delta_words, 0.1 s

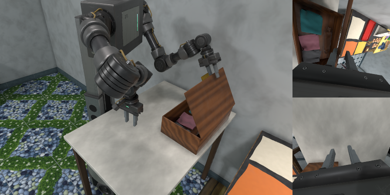R -52 630 697, 0 100 0, -83 0 55, 40. L 406 491 943, 40 84 -38, 61 -55 -58, 27. Base. Camera 822, 2 57 82, 100 -4 0

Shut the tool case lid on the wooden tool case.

R right 0 L left 5 down 2 near 1 tipright 1 close 1 B500500500
